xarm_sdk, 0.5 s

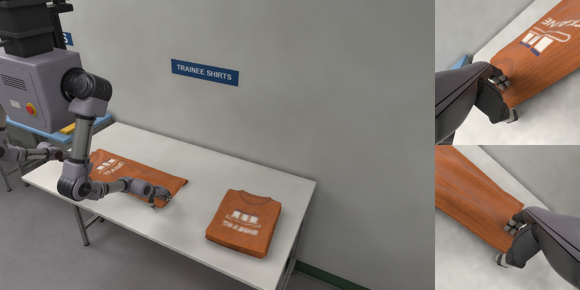R 250 -277 817, 8 0 -100, 100 0 8, 55, tips 15 11 124, 24 81 125, 5 82 125, -14 83 122, -36 83 109. L 255 318 816, 6 0 -100, -100 0 -6, 56, tips 15 -11 124, 24 -83 125, 5 -82 126, -14 -83 122, -35 -82 109. Base. Camera -662 -1059 1900, 76 38 -53, 46 -89 2
right.set_servo_cartesian([249.9, -276.6, 817.1, 175.5, 0.1, 89.8])
right.set_gripper_position(489)
right.move_thumb(14.9, 11.2, 124.0)
right.move_index(23.6, 81.1, 125.1)
right.move_middle(5.0, 81.7, 125.3)
right.move_ring(-14.0, 83.1, 121.8)
right.move_little(-35.6, 82.7, 109.1)
left.set_servo_cartesian([255.5, 317.8, 816.2, -176.4, 0.1, -90.2])
left.set_gripper_position(500)
left.move_thumb(15.1, -10.9, 123.8)
left.move_index(23.7, -82.5, 125.5)
left.move_middle(5.0, -82.1, 125.6)
left.move_ring(-14.0, -82.9, 121.9)
left.move_little(-35.5, -82.3, 109.1)
base.move(0.0, 0.0, 0.0)

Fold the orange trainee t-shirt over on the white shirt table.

right.set_servo_cartesian([247.9, -276.6, 814.9, 176.0, 0.2, 89.7])
right.set_gripper_position(507)
right.move_thumb(15.8, 11.3, 124.1)
right.move_index(23.6, 83.2, 125.7)
right.move_middle(5.0, 82.4, 125.6)
right.move_ring(-14.4, 82.9, 121.8)
right.move_little(-35.6, 82.8, 109.1)
left.set_servo_cartesian([254.0, 317.7, 815.1, -175.9, 0.2, -90.2])
left.set_gripper_position(489)
left.move_thumb(15.0, -12.1, 124.2)
left.move_index(23.7, -81.6, 125.5)
left.move_ring(-14.3, -82.7, 121.9)
left.move_little(-35.3, -82.4, 109.1)
